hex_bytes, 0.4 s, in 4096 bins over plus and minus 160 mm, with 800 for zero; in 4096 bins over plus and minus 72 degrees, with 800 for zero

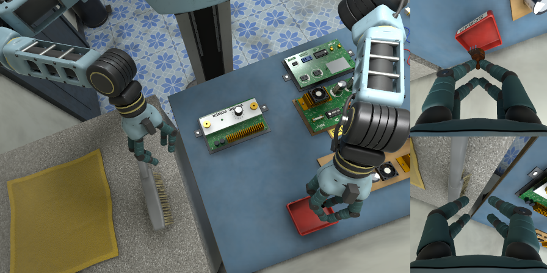R -193 525 153, 11 90 -43, 72 22 66, 32, tips 19 -24 131, 19 24 131, -19 24 131, -19 -24 131. L 179 536 13, -10 85 -51, 98 1 -19, 1, tips 19 7 131, 19 -10 131, -19 -6 130, -19 6 130. Base. Camera 660, -14 93 33, 99 14 0

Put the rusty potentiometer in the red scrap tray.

7FC7FC807800800800B8880080080080080080080080080080080080081B80689C800800800FEB800800800800800800800800800800800800800800800
